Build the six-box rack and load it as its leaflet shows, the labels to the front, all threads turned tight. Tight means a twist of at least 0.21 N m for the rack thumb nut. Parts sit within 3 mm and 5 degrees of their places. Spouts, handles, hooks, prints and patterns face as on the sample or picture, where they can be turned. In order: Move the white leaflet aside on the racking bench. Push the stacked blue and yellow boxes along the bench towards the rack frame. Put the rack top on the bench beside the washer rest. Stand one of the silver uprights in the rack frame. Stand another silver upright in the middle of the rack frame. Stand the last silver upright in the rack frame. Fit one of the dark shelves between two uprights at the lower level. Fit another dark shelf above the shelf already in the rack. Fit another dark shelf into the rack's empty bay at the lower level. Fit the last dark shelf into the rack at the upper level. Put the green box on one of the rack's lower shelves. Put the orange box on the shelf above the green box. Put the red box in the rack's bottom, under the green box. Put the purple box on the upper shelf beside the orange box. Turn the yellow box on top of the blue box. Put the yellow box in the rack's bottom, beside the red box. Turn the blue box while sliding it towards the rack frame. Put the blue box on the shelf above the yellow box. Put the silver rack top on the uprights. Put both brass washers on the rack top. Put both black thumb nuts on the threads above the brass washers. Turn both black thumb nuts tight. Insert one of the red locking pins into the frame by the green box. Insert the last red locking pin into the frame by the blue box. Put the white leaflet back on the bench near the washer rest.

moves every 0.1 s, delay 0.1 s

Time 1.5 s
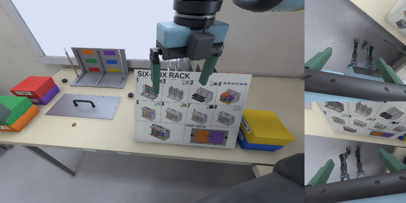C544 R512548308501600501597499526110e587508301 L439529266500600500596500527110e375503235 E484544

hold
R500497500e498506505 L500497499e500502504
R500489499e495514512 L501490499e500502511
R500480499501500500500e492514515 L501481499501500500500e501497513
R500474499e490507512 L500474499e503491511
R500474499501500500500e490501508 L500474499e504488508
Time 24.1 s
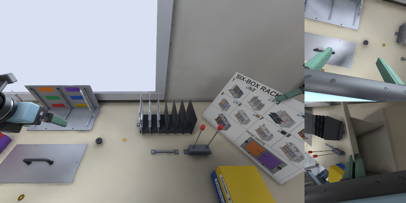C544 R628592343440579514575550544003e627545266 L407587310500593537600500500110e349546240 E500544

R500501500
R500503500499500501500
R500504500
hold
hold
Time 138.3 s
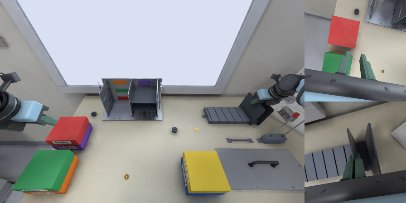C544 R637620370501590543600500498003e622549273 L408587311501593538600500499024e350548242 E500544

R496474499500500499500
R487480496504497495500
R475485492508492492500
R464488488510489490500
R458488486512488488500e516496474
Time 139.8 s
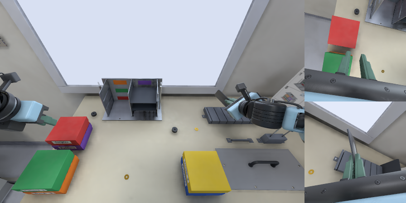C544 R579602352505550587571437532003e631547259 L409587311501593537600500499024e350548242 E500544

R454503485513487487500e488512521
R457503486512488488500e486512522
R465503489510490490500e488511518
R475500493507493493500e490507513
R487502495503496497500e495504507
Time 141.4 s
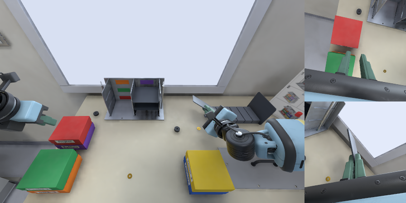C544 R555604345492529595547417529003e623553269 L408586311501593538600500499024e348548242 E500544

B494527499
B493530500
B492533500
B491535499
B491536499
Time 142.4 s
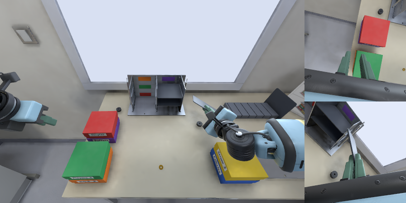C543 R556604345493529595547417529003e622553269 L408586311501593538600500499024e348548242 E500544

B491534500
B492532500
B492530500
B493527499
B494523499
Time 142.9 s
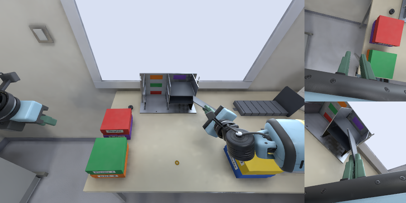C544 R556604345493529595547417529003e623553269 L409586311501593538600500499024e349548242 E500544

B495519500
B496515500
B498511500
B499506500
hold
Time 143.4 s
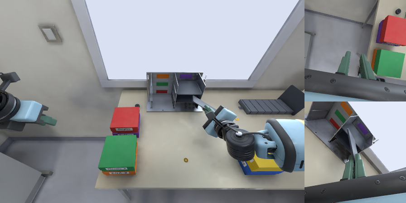C543 R556604345493529595547416529003e625553270 L409586311501593538600500499024e350548242 E500544

hold
hold
hold
hold
R490505501503498497500
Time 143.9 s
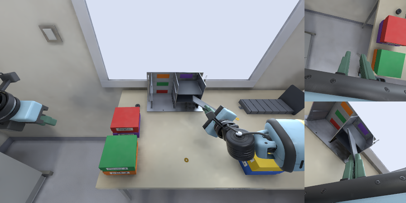C544 R556604345493529595547417529003e624553270 L408586311501593538600500499024e350548242 E500544

R481511502506495495500
R471518502508492492500
R464521503510490490500e478526520
R459524503511489489500
R457525503511488489500
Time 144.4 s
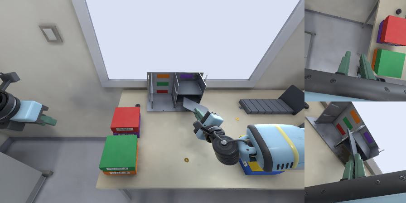C544 R542613346483518597532408522003e614565280 L409586311501593538600500499024e350548242 E500544

R457525503511488488500
R457525502511488488500
R459524502511489489500e470526511
R462522502510490490500e472525508
R470518501508492492500e477517507
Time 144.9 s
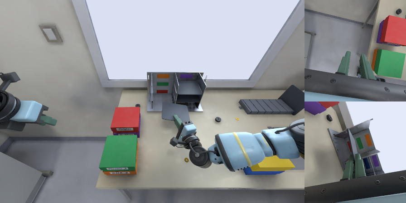C544 R519627348465504593508401507003e597579288 L409587311501593538600500499024e350548242 E500544

R479513500506494494500
R489506500
R497502500501499499500
hold
hold
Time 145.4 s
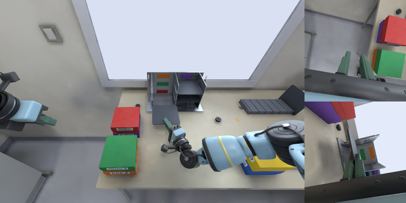C544 R511631348458500591500400500003e592581289 L409586311501593538600500499024e350548242 E500544

hold
hold
R500499509
R500499517
R499499521500501500500
R499500520
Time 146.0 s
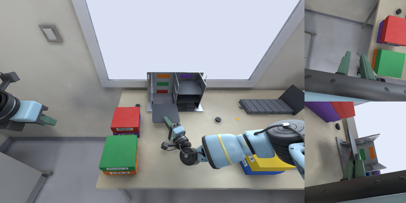C544 R511631353458500591500400500003e591581290 L408586311501593538600500499024e350548242 E500544

R500500520e493496505
R501500521e492495505
R500499527e490497505
R500500533e487499506
R499501537e484500506
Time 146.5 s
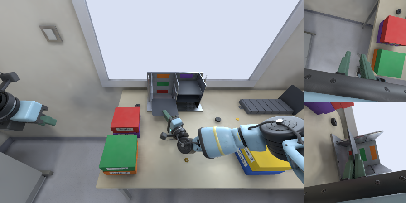C544 R511631366459500591500400500003e585580293 L408586311501593538600500499024e350548242 E500544

R500500538e482501506
R500500537e480502505
R500501534e480503504
R500501526500500500500e483503503
R500501518
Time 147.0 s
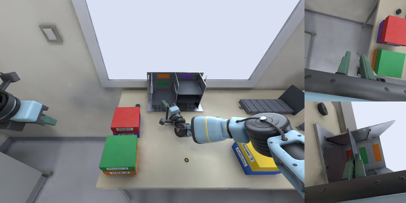C544 R511632386459500591500400500003e575581296 L408586311501593538600500499024e350548242 E500544

R500501513
R500500511
R500500506
hold
hold
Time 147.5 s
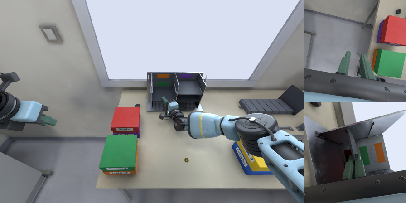C544 R512632391459501591500400501003e572582296 L409586311501593538600500499024e350548242 E500544

R499499502
R499500504
hold
hold
R499499503
hold
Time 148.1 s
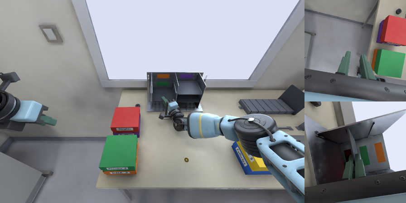C543 R511632392459500591500400500003e571582296 L408586311501593538600500499024e350548242 E500544

R499499502
R499500499
R500501495
R500502495501500500500
R501500498501501500517
hold
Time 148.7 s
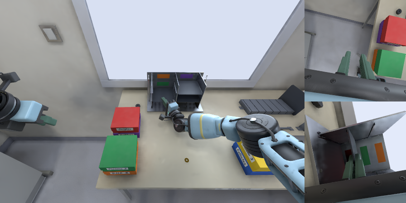C544 R512633390459500591500400500005e572583296 L408586311501593538600500499024e350548242 E500544

hold
hold
R500501498
R500500492499499500500
R501499483499499501504
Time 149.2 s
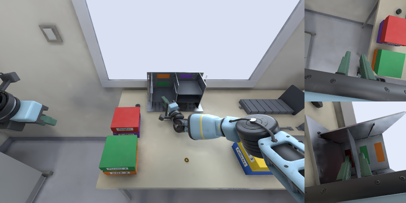C544 R511633389459501591500400501020e574582296 L409586311501593538600500499024e350548242 E500544

R509497473497502503500e526491497
R519496466494506505500e535489494
R536492474489511509500e541486491
R549489486484516513500e542482489
R555486493482518515500e541479487
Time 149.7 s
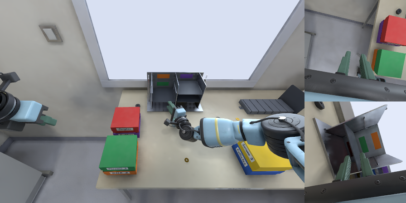C544 R525629376473511596515402515024e592576292 L409586311501593538600500499024e350548242 E500544

R555487493482518515500e539478486
R555487492482518515500e536477485
R555488492482519515500e534476483
R555487492482519515500e531474481
R554488491482518515500e529474480
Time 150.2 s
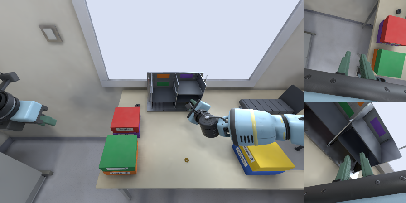C544 R555622371499539592550421534024e611563283 L408586311501593538600500499024e350548242 E500544

R553488490482518515500e526474479
R552489489481518515500e524475479
R552487489481519515500e521476479
R551489488481519515500e518479479
R551486489482518515500e515480480
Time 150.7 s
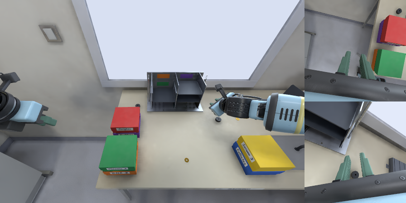C544 R584615365512569572581452533024e624550271 L409586311501593538600500499024e350548242 E500544

R551488487481518515500
R550488487481518515500
R548486488481518516500
R547487487482518515500
R543487488483517514500
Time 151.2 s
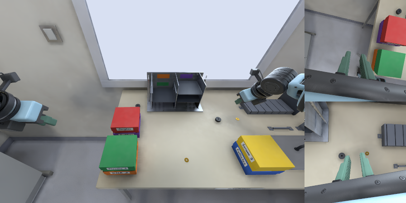C544 R611608358507591541598486513024e629545263 L408587311501593538600500499024e350548242 E500544

R535490490486514512500
R524492493490510508500
R512496496494505504500
hold
hold
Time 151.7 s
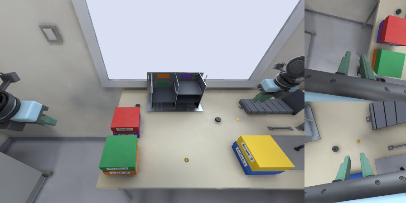C544 R622604355500597525600501499024e628544264 L408587311501593538600500499024e350548242 E500544

hold
hold
B500498500
B501495500
B502491500
B503487500
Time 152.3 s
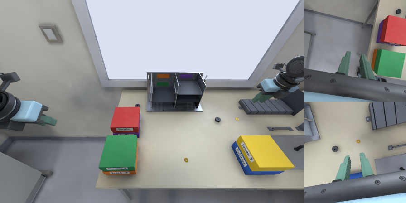C543 R622604355500597526600500499024e629544265 L409587311501593538600500499024e351548243 E500544

B503484500
B504480501
B504477501
B505475500
B506472500
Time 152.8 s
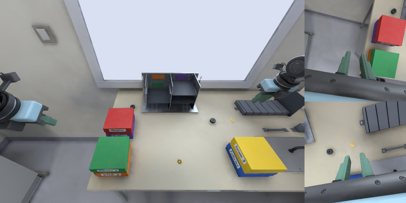C544 R622604355500597526600500499024e630544265 L409587311501593538600500499024e351548243 E500544

B506469501
B506467501
R501500500 B507466500
B507464500
B507463501
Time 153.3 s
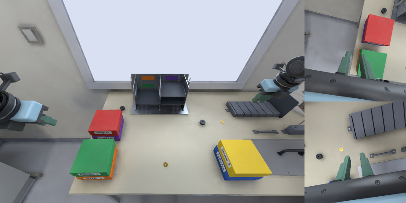C543 R622604355500597526600500499024e630544265 L408586311501593538600500499024e352548243 E500544

B507462501
B508461501
B508461500
B508462500
B507462501
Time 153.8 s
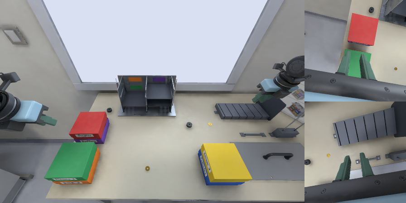C544 R622604355500597525600500499024e630544265 L408586311501593538600500499024e352548243 E500544

B507463501
B507464501
B507466500
B506467500
B506470500
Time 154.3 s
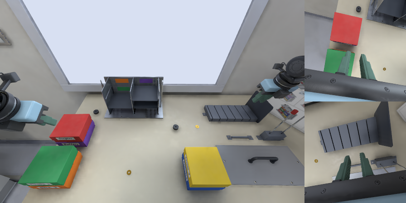C544 R622605355500597525600500499024e630544265 L408586311501593538600500499024e351548242 E500544

B505472501
B505475501
B504478501
B504481500
B503485500
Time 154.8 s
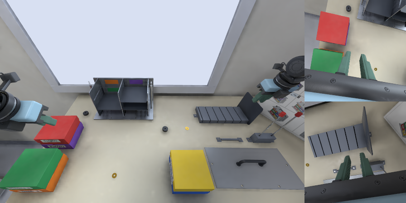C544 R622605355500597525600500499024e629544265 L408586311501593538600500499024e351548242 E500544

B502488500
B502491500
hold
B500499500
hold
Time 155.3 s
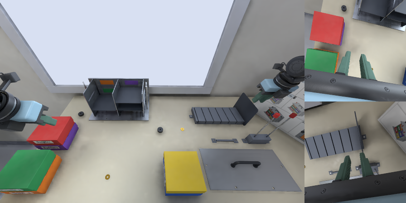C544 R622605355500597525600500499024e627544264 L408586311500593538600500499024e349548242 E500544

hold
hold
hold
hold
hold
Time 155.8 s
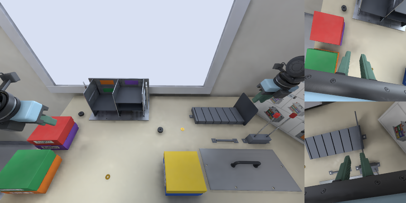C544 R622605355500597525600500499024e628544264 L408586311501593538600500499024e350548242 E500544

R504506508
R508514518
R511522527500501500500
R512524530501502500500
R509525521
